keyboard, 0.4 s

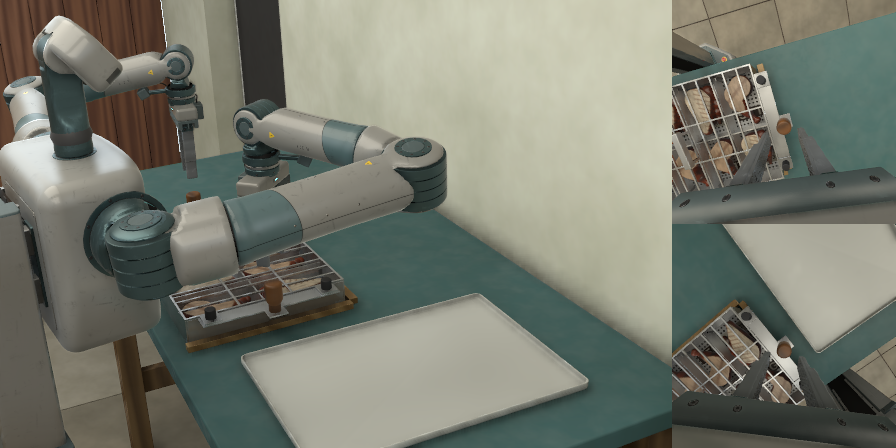R -163 750 1578, 0 100 0, -37 0 -93, 50. L -388 751 2066, -1 100 0, -31 0 95, 50. Base. Camera 929, -2 40 91, 100 5 0

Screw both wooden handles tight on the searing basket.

R> r26 L> r27
